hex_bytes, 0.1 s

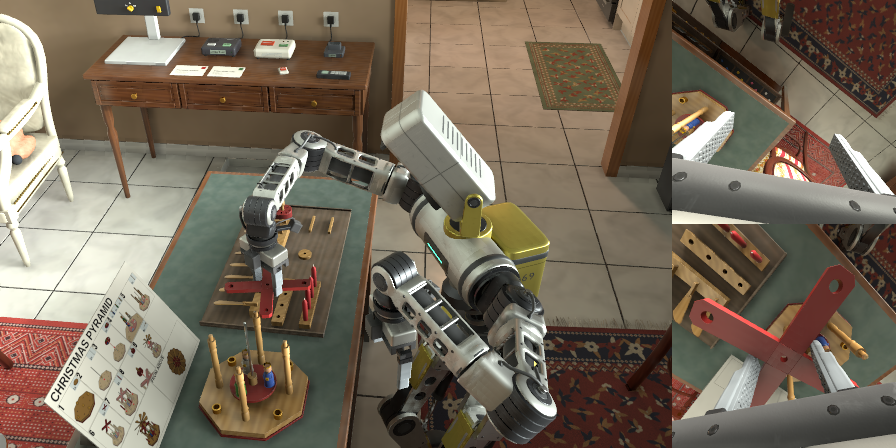R -177 1035 1154, 1 100 0, 73 0 -68, 58. L 85 946 843, 0 100 0, 32 0 -95, 110. Base. Camera 2097, -1 60 80, 100 2 0

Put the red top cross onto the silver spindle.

6D187179280C7E585B8FE800800800800800800000800800800
